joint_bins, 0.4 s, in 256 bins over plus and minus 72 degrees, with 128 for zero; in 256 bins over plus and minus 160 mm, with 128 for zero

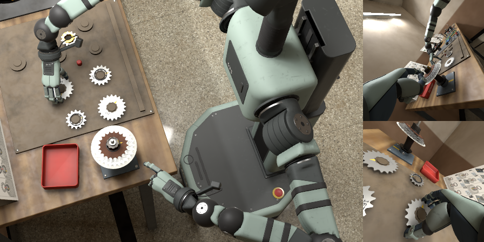R joints 103 33 47 60 20 -48 -94, 601 -208 872, -13 8 -99, 45 89 2, 71, tips 13 -2 105, 18 80 105, 4 82 105, -10 78 102. L joints 128 91 51 133 25 -11 -97, 415 190 980, 27 -39 -88, -50 72 -48, 0, tips 27 -65 79, 24 -92 102, 4 -34 54, -8 -32 49. Torso joints 695. Base. Camera 500 597 2453, -13 -35 -93, -95 31 1

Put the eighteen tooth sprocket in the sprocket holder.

128 128 128 128 128 128 128 255 128 117 127 128 135 127 128 136 128 127 135 128 128 128 128 128 128 128 128 0 128 128 128 128 128 128 128 128 128 128 128 128 128 128 128 128
